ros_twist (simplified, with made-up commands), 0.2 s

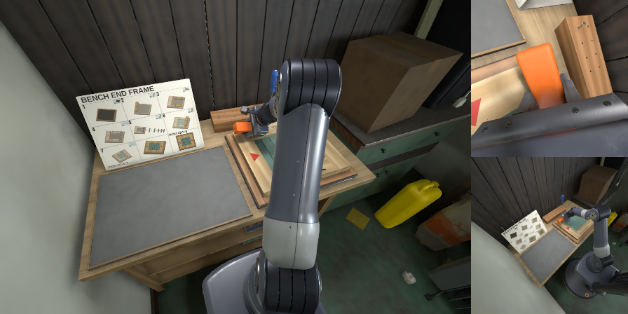R 628 -154 97, 54 24 -80, 84 -15 52, 42. Base. Head -20 49. Camera 14 129 679, 62 -23 -75, -35 -94 0

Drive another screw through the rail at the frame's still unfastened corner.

twist: {linear: {x: -0.001, y: -0.006, z: -0.004}, angular: {x: 0.00, y: 0.00, z: 0.00}}
gripper: {position: 0.032}
cmd_vel: {linear: {x: 0.000, y: 0.000}, angular: {z: 0.00}}
head: {pan: 0.00, tilt: 0.00}
